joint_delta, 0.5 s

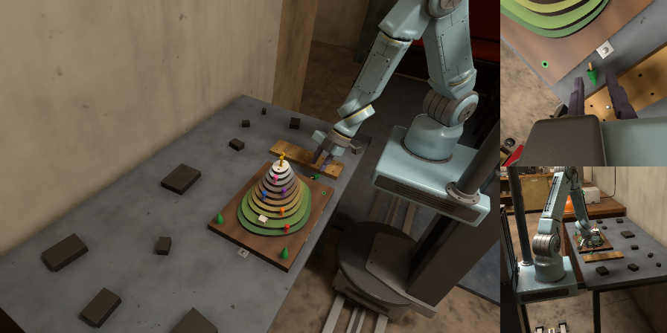R joints -57 34 -14 141 -32 -26 31, 326 307 861, 20 37 -91, 88 -47 0, 30. Torso joints 520. Base. Camera 168 1048 1445, 37 -67 -64, -85 -52 5

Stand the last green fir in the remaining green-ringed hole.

R496536485506521436476500
